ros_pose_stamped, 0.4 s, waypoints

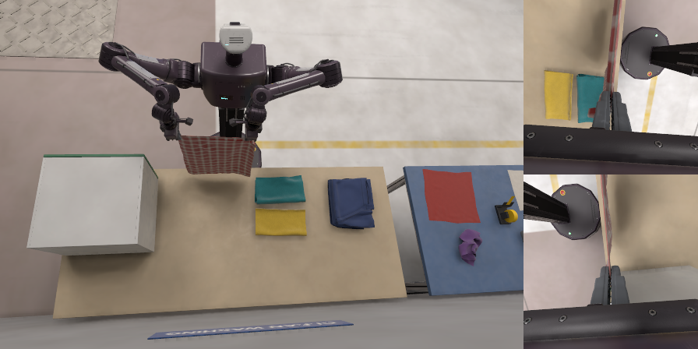R 348 -246 1362, 0 14 -99, 100 0 0, 2. L 348 60 1363, 1 -11 -99, -100 0 -1, 2. Base. Camera 987 -37 2686, -33 11 -94, 4 99 10
right_pose: {position: {x: 0.3476, y: -0.2462, z: 1.3617}, orientation: {x: -0.705, y: -0.705, z: -0.051, w: 0.050}}
right_gripper: {position: 0.0020}
left_pose: {position: {x: 0.3480, y: 0.0603, z: 1.3630}, orientation: {x: 0.706, y: -0.706, z: 0.042, w: 0.038}}
left_gripper: {position: 0.0023}
base: {forward: 0.0000, left: 0.0000, turn_left: 0.000}

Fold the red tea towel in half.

right_pose: {position: {x: 0.3481, y: -0.2471, z: 1.3618}, orientation: {x: -0.705, y: -0.705, z: -0.051, w: 0.050}}
right_gripper: {position: 0.0035}
left_pose: {position: {x: 0.3483, y: 0.0621, z: 1.3630}, orientation: {x: 0.707, y: -0.705, z: 0.038, w: 0.035}}
left_gripper: {position: 0.0000}
base: {forward: 0.0000, left: -0.0001, turn_left: 0.000}
